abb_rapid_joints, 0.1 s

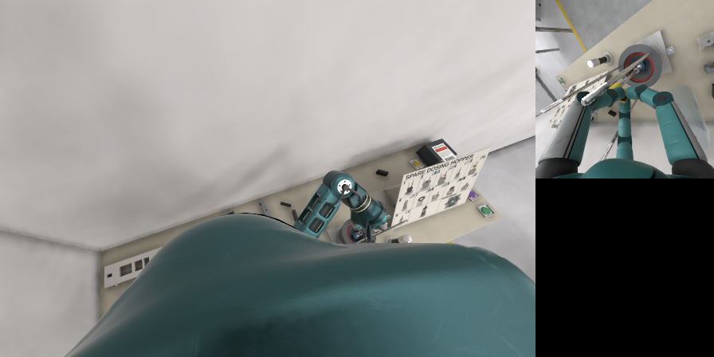R joints 58 8 111 -62 -95 -106, 150 -397 1036, -19 -37 -91, 81 46 -36, 3, tips 0 -9 151, 9 5 151, -9 5 152. Torso joints 825. Base. Head -20 62. Camera 90 -22 1700, 44 -16 -88, -34 -94 0
MoveAbsJ [58.2,7.7,110.8,-61.6,-95.4,-105.5], vmax, fine, tool0;
g_MoveTo 3.3;
Set_thumb [0.0,-9.0,151.2];
Set_index [9.1,5.3,151.4];
Set_middle [-9.0,5.2,152.2];
Set_torso [824.6];
Set_base [0.0,0.0,0.0];
Set_head [-20.0,62.0];

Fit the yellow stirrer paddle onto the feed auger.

MoveAbsJ [58.3,5.8,105.4,-60.9,-91.7,-98.9], vmax, fine, tool0;
g_MoveTo 0.0;
Set_thumb [-1.0,-4.2,148.8];
Set_index [-3.1,5.2,145.5];
Set_middle [7.9,-3.8,141.2];
Set_base [-0.1,0.0,0.0];
